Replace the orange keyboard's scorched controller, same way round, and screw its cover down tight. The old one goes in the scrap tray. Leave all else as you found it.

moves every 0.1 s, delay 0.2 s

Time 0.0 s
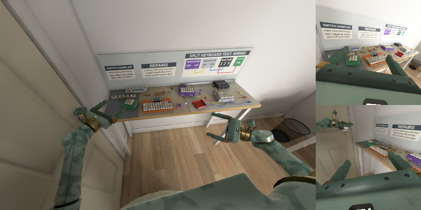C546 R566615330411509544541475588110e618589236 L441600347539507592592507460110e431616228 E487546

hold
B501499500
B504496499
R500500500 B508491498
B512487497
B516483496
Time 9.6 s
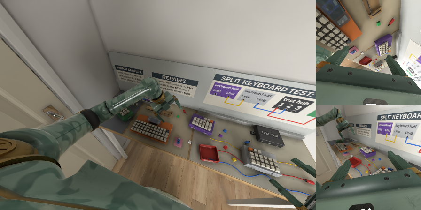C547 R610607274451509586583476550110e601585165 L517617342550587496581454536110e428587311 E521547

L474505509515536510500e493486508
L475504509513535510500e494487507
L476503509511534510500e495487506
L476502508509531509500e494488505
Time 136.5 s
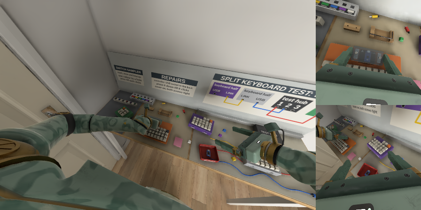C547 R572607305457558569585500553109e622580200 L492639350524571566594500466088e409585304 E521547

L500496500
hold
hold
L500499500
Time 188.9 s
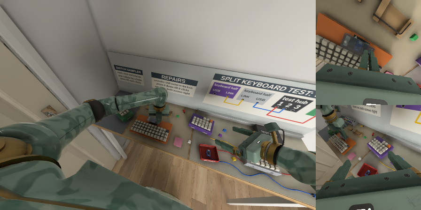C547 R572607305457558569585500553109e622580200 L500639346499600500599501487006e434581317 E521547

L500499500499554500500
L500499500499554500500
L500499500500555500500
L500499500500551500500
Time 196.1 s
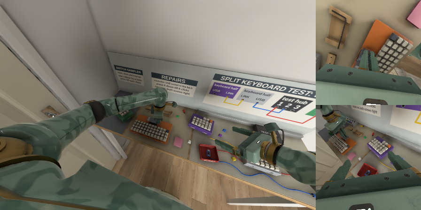C547 R572607305457558569585500553109e622580200 L500639346500600500491500400006e434581316 E521547

L500499500500446500500
L499500499500446500500
L499500499500446500500
L500500500500446500500
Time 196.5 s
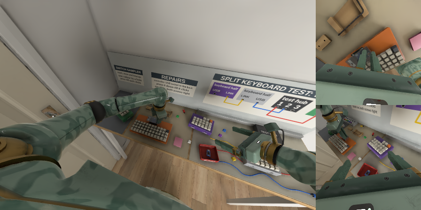C547 R572607305457558569585500553109e622580200 L500639346500600500546500411014e434582316 E521547

L500499500501445501500
L500499500501445501500
L500499500500446500500
L499500500500446500500
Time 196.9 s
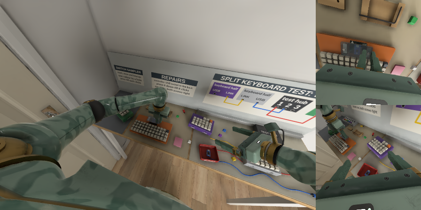C547 R572607305457558569585500553109e622580200 L500639346500600500597500474014e434581317 E521547

L499500499500446500500
L500500499500445500500
L500499500500445500500e501501499
L500499500501446500500
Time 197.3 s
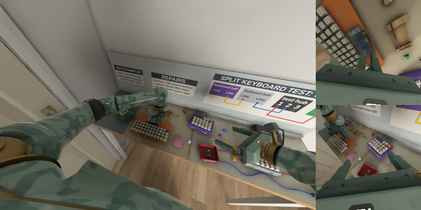C547 R572607305457558569585500553109e622580200 L500639346500600500584500554014e433580317 E521547

L500500499501446500500
L500500500500446500500
L500500500500446500500
L500500499500445500500
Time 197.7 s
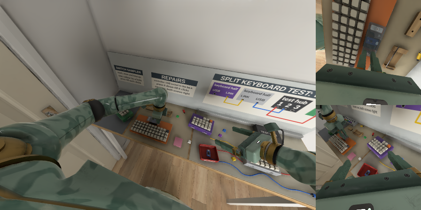C547 R572607305457558569585500553109e622580200 L500639346500600501516499599014e433580317 E521547

L500499499500445500500
L500499500500446500500
L500499500500446500500
L499500500500445500500
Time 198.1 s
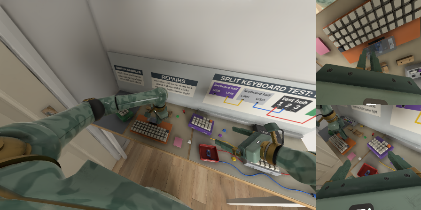C547 R572607305457558569585500553109e622580200 L500639346499600501430499571014e434579318 E521547

L499500500500446500500
L500499499500446500500
L500499499501446500500e500501500
L500500500501445500500
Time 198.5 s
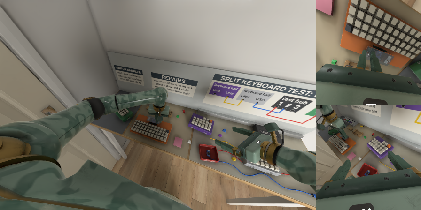C547 R572607305457558569585500553109e622580200 L500639346499600500400499506014e433578318 E521547

L500500500500445500500
L500499500500450500500
L500499499500470500500
L500500499500494500487
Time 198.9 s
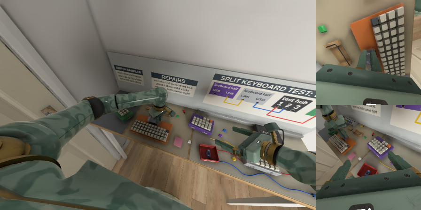C547 R572607305457558569585500553109e622580200 L500639346499600500429500430014e433578318 E521547

L499500500500522500500
L499500500500544500500
L499500500500553500500
L500500500500555500500
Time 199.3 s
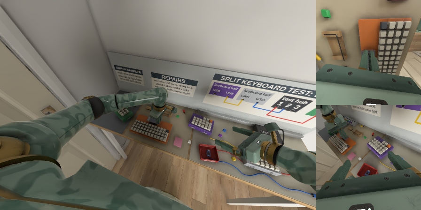C547 R572607305457558569585500553109e622580200 L500639346499600500438500422006e433578319 E521547

L500500500500555500500
L500500500499554500500
L500500500499554500500
L500499500500554500500
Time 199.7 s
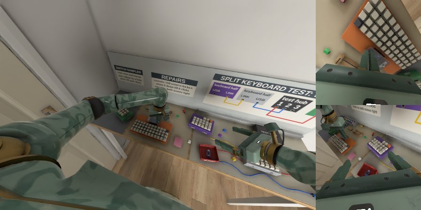C547 R572607305457558569585500553109e622580200 L500639346499600501400499504005e434578318 E521547

L500499500500554500500e500505497
L500499500500554500500
L500499500500554500500
L500499500499554500500
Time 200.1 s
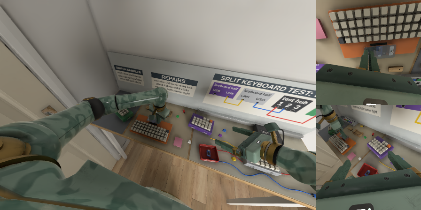C547 R572607305457558569585500553109e622580200 L500639346499600501428499569005e434579318 E521547

L500499500499555500500
L500499500500555500500
L500499500500554499500
L500499500500554499500
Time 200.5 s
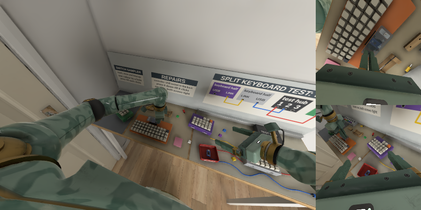C547 R572607305457558569585500553109e622580200 L500639346499600500503500600005e434580317 E521547

L500499500500554500500
L500499499500554500500
L500499499500554500500
L500499499500554500500
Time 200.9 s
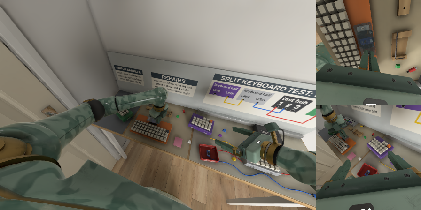C547 R572607305457558569585500553109e622580200 L500639346500600500582500557005e433580317 E521547

L500499499500554500500
L500499499499555500500
L500499499499555500500
L500499499500554500500
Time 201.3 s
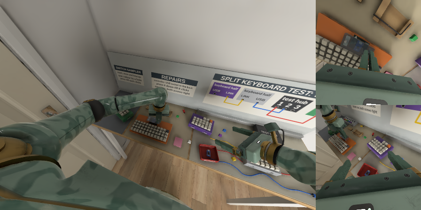C547 R572607305457558569585500553109e622580200 L500639346500600501598500478005e434581317 E521547

L500499499500554500500e501504497
L500499499499554500500
L500499499499554500500
L500499499500551500500
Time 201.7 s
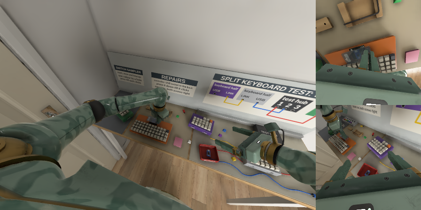C547 R572607305457558569585500553109e622580200 L500639346500600501558501418005e434581316 E521547

L499499500500531500500
L499499500499511500500
hold
hold
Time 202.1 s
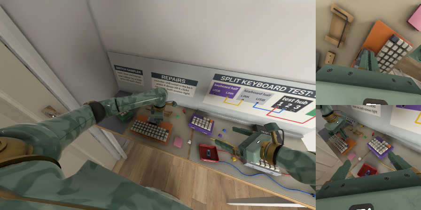C547 R572607305457558569585500553109e622580200 L500639346500600500493500400005e434582316 E521547

hold
hold
L500499500500476500510
L500499500501453500508
L499500499500446501500
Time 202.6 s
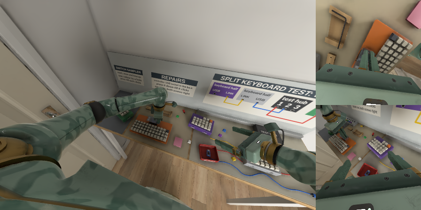C547 R572607305457558569585500553109e622580200 L500639346500600500497500400008e434582316 E521547

L499500499500446501500
L500499500500446500500
L500499500501446500500
L500500500501446500500
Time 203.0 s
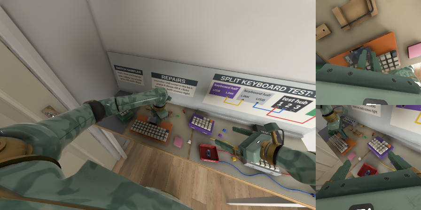C547 R572607305457558569585500553109e622580200 L500639346500600500571500430013e434581317 E521547

L500500500500445500500
L500499499500445500500e501502499
L500499499500446500500
L500500499500446500500
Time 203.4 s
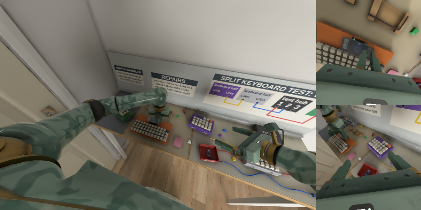C547 R572607305457558569585500553109e622580200 L500639346500600500600500495013e434580317 E521547

L500500500500446500500
L500499500500446500500
L500499500500446501500
L500500500500445501500
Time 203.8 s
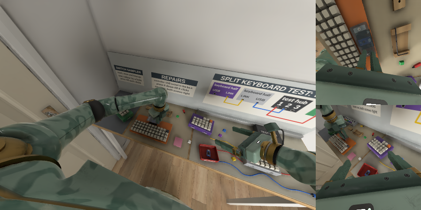C547 R572607305457558569585500553109e622580200 L500639346500600500563500577013e433580317 E521547

L500500500501445500500
L499499499501446500500
L499499499500446500500
L500500500500446500500
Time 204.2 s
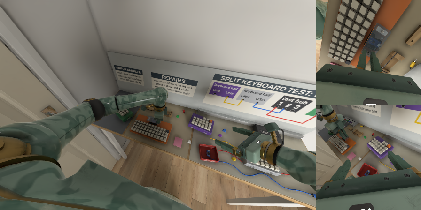C547 R572607305457558569585500553109e622580200 L500639346500600501495499600013e434580317 E521547

L500500500500446500500
L500499500500446500500e500501500
L500499500500445500500
L500500499500445500500
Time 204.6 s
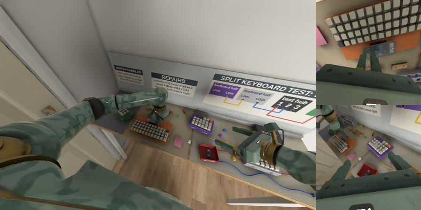C547 R572607305457558569585500553109e622580200 L500639346499600500423499564013e433579318 E521547

L500499499501446500500
L500500499501446500500
L500500500500446500500
L499500500500446500500
